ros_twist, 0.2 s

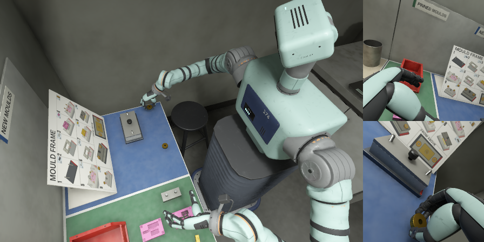R 406 -401 842, 0 0 -100, 98 -19 0, 22, tips 12 21 104, 21 54 106, 5 56 105. L 438 164 1029, 21 -87 -44, -94 -30 15, 81, tips 13 10 103, 18 -89 104, 3 -89 105. Base. Camera 512 307 1682, -23 -54 -81, -94 34 4

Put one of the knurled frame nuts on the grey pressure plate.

right_twist: {linear: {x: 0.126, y: 0.150, z: 0.121}, angular: {x: 0.00, y: 0.00, z: 1.07}}
right_gripper: {position: 0.007}
right_thumb: {thumb_x: -0.001, thumb_y: 0.008, thumb_z: 0.000}
right_index: {index_x: -0.001, index_y: -0.007, index_z: -0.002}
right_middle: {middle_x: 0.000, middle_y: -0.005, middle_z: -0.001}
left_twist: {linear: {x: 0.000, y: 0.000, z: 0.000}, angular: {x: 0.00, y: 0.00, z: 0.00}}
left_gripper: {position: 0.081}
left_thumb: {thumb_x: 0.000, thumb_y: 0.000, thumb_z: 0.000}
left_index: {index_x: 0.000, index_y: 0.000, index_z: 0.000}
left_middle: {middle_x: 0.000, middle_y: 0.000, middle_z: 0.000}
cmd_vel: {linear: {x: 0.000, y: 0.000}, angular: {z: 0.00}}
